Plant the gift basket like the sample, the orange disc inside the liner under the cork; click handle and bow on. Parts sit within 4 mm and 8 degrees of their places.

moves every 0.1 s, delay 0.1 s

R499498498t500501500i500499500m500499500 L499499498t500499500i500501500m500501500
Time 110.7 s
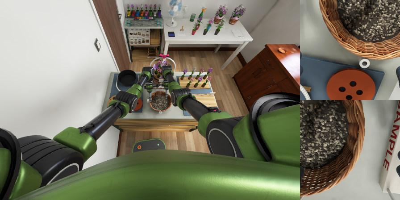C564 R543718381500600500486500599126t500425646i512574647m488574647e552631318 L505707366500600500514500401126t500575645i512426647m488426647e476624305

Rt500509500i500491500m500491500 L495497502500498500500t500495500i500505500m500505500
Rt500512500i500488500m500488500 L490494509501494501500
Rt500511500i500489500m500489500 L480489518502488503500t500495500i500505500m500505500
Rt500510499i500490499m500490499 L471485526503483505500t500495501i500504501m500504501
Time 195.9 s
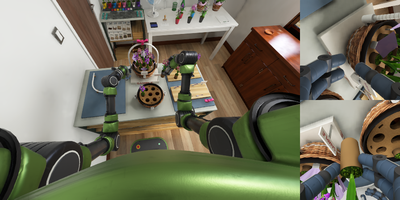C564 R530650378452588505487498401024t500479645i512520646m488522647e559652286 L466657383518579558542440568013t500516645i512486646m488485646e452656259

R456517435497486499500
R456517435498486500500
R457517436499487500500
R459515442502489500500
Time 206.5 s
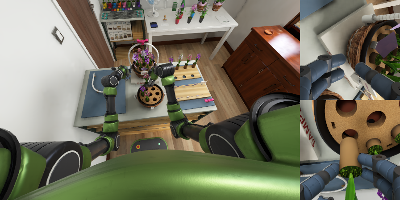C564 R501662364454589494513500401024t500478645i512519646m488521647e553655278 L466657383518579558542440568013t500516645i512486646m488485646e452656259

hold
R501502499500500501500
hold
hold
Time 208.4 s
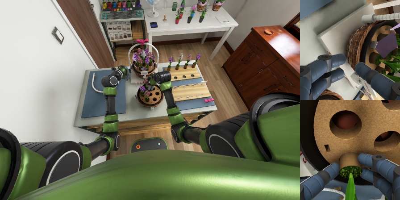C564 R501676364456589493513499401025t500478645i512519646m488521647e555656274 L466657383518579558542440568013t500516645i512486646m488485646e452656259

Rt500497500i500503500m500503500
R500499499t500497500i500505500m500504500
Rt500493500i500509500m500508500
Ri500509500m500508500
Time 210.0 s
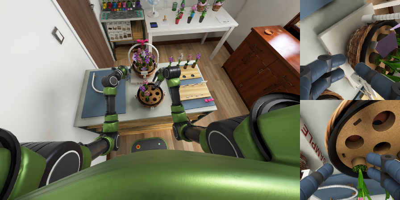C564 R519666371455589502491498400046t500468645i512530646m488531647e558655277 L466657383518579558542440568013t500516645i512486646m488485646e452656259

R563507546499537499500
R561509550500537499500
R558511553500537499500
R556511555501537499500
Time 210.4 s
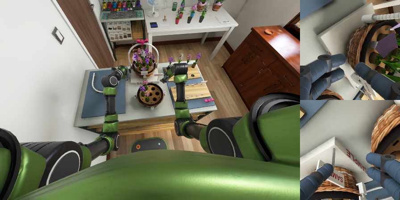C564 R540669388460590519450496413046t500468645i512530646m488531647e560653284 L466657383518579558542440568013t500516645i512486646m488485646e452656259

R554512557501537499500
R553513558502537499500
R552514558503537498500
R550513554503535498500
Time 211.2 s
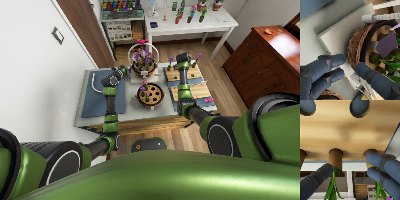C564 R574678424488589544403499475046t500468645i512530646m488531647e563639310 L466657383518579558542440568013t500516645i512486646m488485646e452656258

R508501508
hold
hold
hold
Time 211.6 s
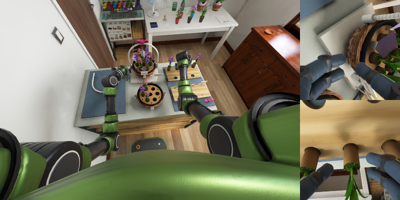C564 R577678428492588546401500483046t500468645i512530646m488531647e563637312 L466657383518579558542440568013t500516645i512486646m488485646e452656259

R498503505
R497508512
R496512518
R497515520
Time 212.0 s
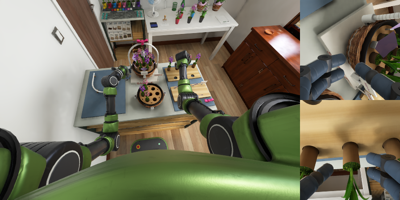C564 R576681431492588546401500483046t500468645i512530646m488531647e563635315 L466657383518579558542440568013t500516645i512486646m488485646e452656259

R497514516
R498512510
R499508504
hold
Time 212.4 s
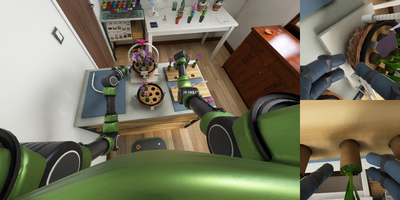C564 R576686436492588546402500483046t500468645i512530646m488531647e562630320 L466657383518579558542440568013t500516645i512486646m488485646e452656258

hold
hold
Rt500504500i500496500m500495499
Rm500494499
Rt500505500i500496500
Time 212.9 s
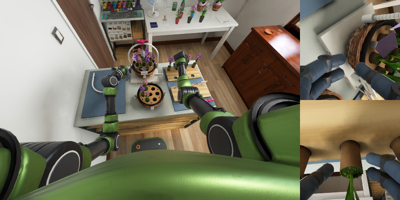C564 R576686436492588546401500483041t500470645i512528646m488528646e562630320 L466657383518579558542440568013t500516645i512486646m488485646e452656258

Rt500505500i500496500m500495500
Rt500504500i500496500m500496500
Rt500504500i500496500m500496500
Rt500504500i500496500m500496500
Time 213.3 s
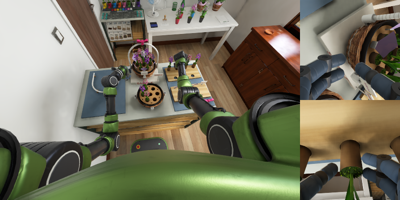C564 R576686436492588546401500483031t500475645i512524646m488523646e562630320 L466657383518579558542440568013t500516645i512486646m488485646e452656258

Rt500504500i500496500m500496500
Rt500504500i500496500m500496500
Rt500499500i500496500m500501500
Ri500496500
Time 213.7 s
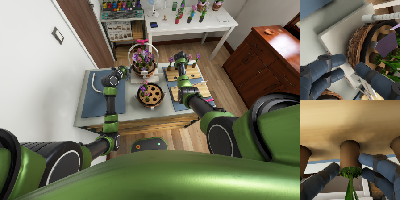C564 R576686436492588546401500483026t500478646i512520646m488522647e562630320 L466657383518579558542440568013t500516645i512486646m488485646e452656258

Ri500496500
Rt500504499i500500499m500497499
Rt500507498i500498499m500495499
R500497499t500505499i500499499m500496499
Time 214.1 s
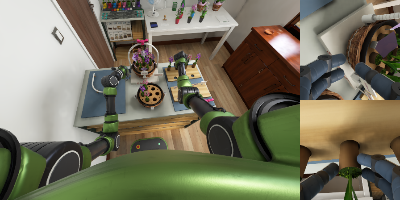C564 R576686436492588546401500483026t500478645i512519646m488522646e562630320 L466657383518579558542440568013t500516645i512486646m488485646e452656258

R500490499t500504499i500497499m500496499
R500482498t500504499i500496499m500495499
R502479493t500505499
R504480486500499500500m500494499
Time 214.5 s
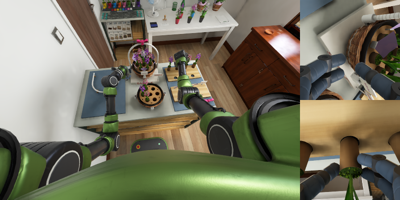C564 R576682435492588547401500483025t500478645i512518646m488522646e562631319 L466657383518579558542440568013t500516645i512486646m488485646e452656258

R504482474499498500500t500506499
R502481463499496500500i500496499
R497479453499495500500t500506498
R491476448500494500500t500507498i500495499m500493498
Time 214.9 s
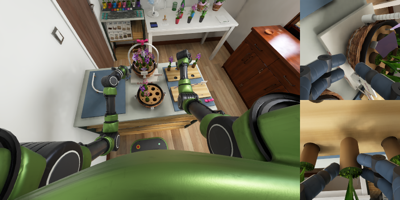C564 R577676425490589545402500479024t500478645i512518646m488522647e563639310 L466657383518579558542440568013t500516645i512486646m488485646e452656258

R488475449500494500500t500508498
R487476453500494500500m500492498
R489481463
R492487473500497500500
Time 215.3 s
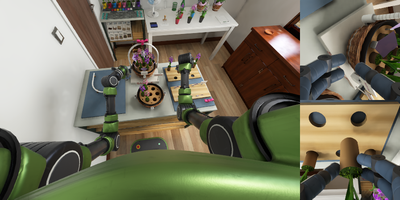C564 R573668409488588545404500473024t500479645i512518646m488522647e562647298 L466657383518579558542440568013t500516645i512486646m488485646e452656259

R495492484
hold
hold
R500499499
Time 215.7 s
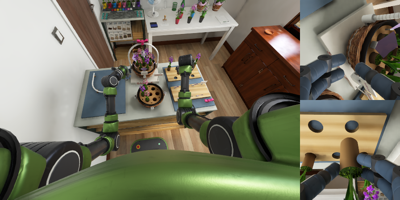C564 R572666405487588545404500472024t500479645i512518646m488522647e562649295 L466657383518579558542440568013t500516645i512486646m488485646e452656259

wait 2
B499499501
B497495505
B494490511
B491484517
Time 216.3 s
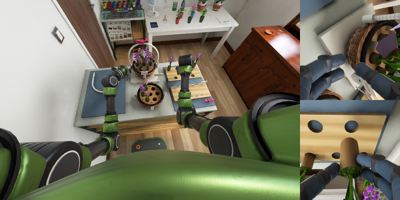C564 R573666405487588545404500472024t500479645i512518646m488522647e563649294 L466657383518579558542440568013t500516645i512486646m488485646e453656258

B487479522
B484474528
B481470533
B479465538
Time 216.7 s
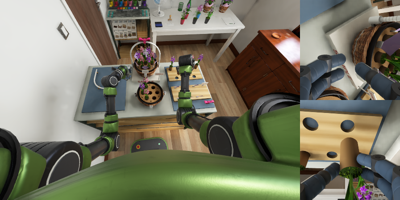C564 R572666405487588545404500472024t500479645i512518646m488522647e563649294 L466657383518579558542440568013t500516645i512486646m488485646e453656257

B476460543
B474456548
B472452552
B470448555
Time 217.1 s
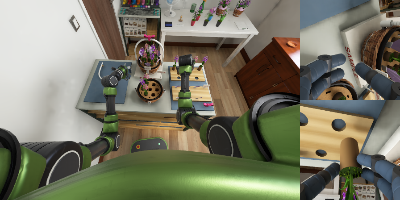C564 R572666405487588545404500472024t500479645i512518646m488522647e564649294 L466657383518579558542440568013t500516645i512486646m488485646e454656256

B468445558
B467443562
B466440565
B465438566
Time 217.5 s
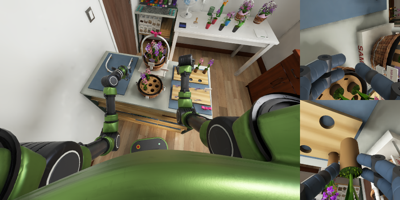C564 R572666405487588545404500472024t500479645i512518646m488522647e564649295 L466657383518579558542440568013t500516645i512486646m488485646e455656256

B464436567
B464435569
B463435570
B463435570
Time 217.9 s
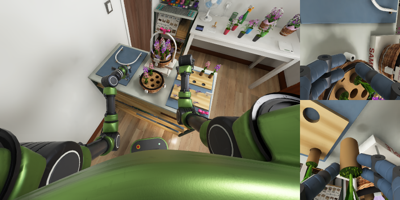C564 R572666406487588545404500472024t500479645i512518646m488522647e564649295 L466657384518579558542440568013t500516645i512486646m488485646e455656256

B463435569
B464435569
B465437567
B465439566
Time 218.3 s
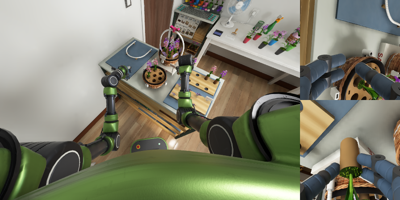C564 R572666406487588545404500472024t500479645i512518646m488522647e564649295 L466657384518579558542440568013t500516645i512486646m488485646e454656256

B466441563
B468443560
B470447557
B471450554
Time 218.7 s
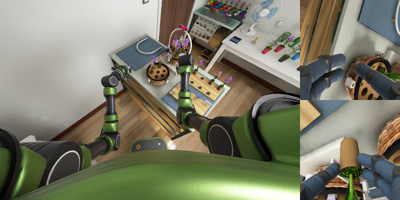C564 R572666406487588545404500472024t500479645i512518646m488522647e563649295 L466656384518579558542440568013t500516645i512486646m488485646e454656257

B473454550
B475458546
B477463541
B480467536
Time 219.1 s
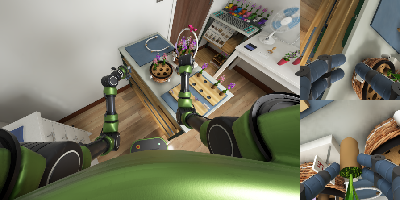C564 R572666406487588545404500472024t500479645i512518646m488522647e562649295 L466657384518579558542440568013t500516645i512486646m488485646e453656257

B483472530
B486477525
B488482520
B491487515
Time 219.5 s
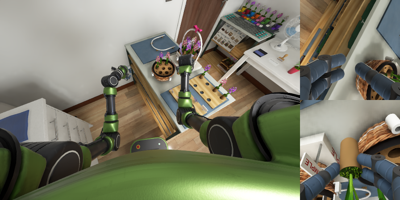C564 R572666406487588545404500472024t500479645i512518646m488522647e562649295 L466657384518579558542440568013t500516645i512486646m488485646e452656258

B495492509
Rm500491497
hold
hold
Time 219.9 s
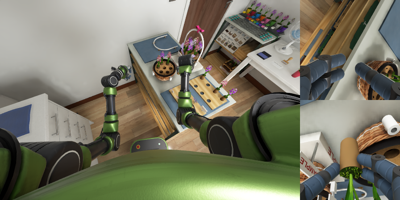C564 R572666406487588545404500472024t500479645i512518646m488521647e561649295 L466657384518579558542440568013t500516645i512486646m488485646e451656259

hold
hold
hold
hold
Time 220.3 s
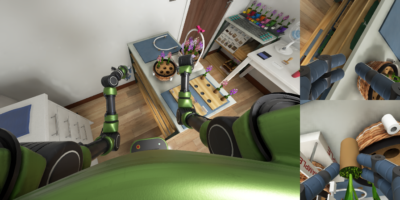C564 R572666405487588545404500472024t500479646i512518646m488521646e562649295 L466657383518579558542440568013t500516645i512486646m488485646e452656259

hold
hold
hold
hold
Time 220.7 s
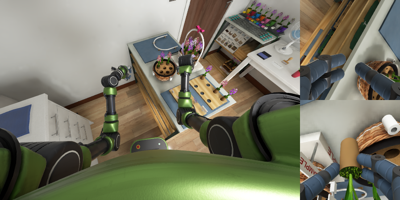C564 R572666405487588545404500472024t500479646i512518646m488521646e562649295 L466657383518579558542440568013t500516645i512486646m488485646e452656259

R496489502500499500500
R491479506500498500500
R479470515500496500500
R466469523500494500500
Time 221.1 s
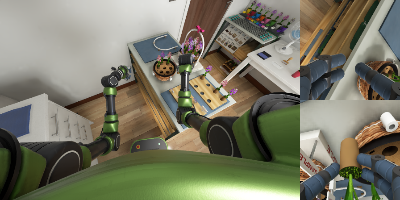C564 R570662407486588545404500471024t500479646i512518646m488521646e561647298 L466657383518579558542440568013t500516645i512486646m488485646e451656259

R450479531500493500500
R439493535500491500500
R438506533500491500500
R445513528501491500500
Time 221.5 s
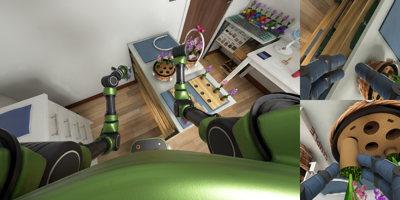C564 R554656417483589543407500462024t500479646i512518646m488521646e555640308 L466657383518579558542440568013t500516645i512486646m488485646e452656259

R463517518501494501500
R481519509501496501500
R494515502
hold
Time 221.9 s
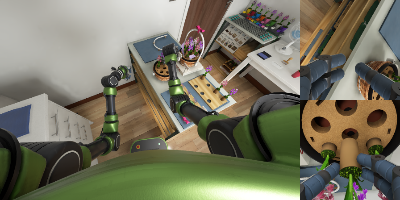C564 R541662423479588542410500456024t500479646i512518646m488521646e552638310 L466657383518579558542440568013t500516645i512486646m488485646e452656258

hold
hold
hold
R501504497499500499500
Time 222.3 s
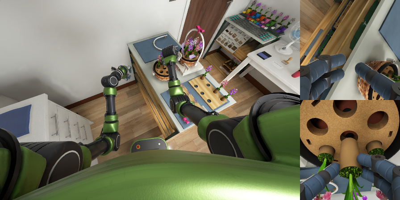C564 R541664423479588542410500455024t500479646i512518646m488521646e552638310 L466657383518579558542440568013t500516645i512486646m488485646e452656259

R501509496
R501514496498500499500
R500515497499500499500
R500517498
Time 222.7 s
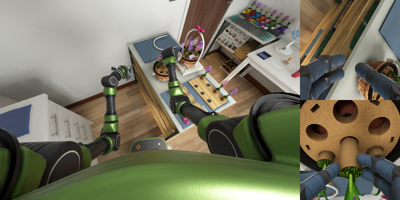C564 R542668423480589540410500455024t500479646i512518646m488521646e552639309 L466657383518579558542440568013t500516645i512486646m488485646e452656259

R500519499
R500519499
R500516499t500508497i500497499
R500511499
